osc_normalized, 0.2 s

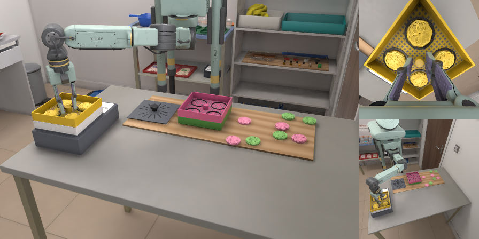R 755 -326 134, 0 0 -100, 59 -81 0, 30. Base. Camera 1719 247 656, -86 -16 -49, -17 99 -2

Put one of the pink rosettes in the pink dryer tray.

[0.000, 0.000, 0.018, 0.000, 0.000, 0.000, 0.41, 0.000, 0.000, 0.000]
